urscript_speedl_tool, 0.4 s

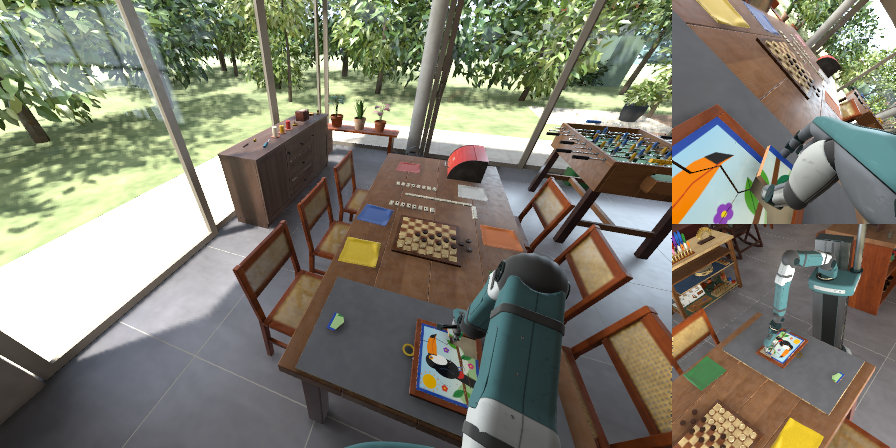R 450 883 492, 8 100 -6, 38 2 92, 30, tips 15 16 124, 15 76 125, 6 45 63. Base. Camera 1715, 0 61 80, 100 0 0

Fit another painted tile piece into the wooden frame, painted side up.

speedl(in_tool([-0.034, -0.010, 0.025, 0.00, 0.02, 0.07]), a=5)
rq_move(217)
set_thumb([0.000, 0.000, 0.000])
set_index([0.000, 0.000, 0.000])
set_middle([0.000, 0.000, 0.000])
set_base([0.000, 0.000, 0.000])
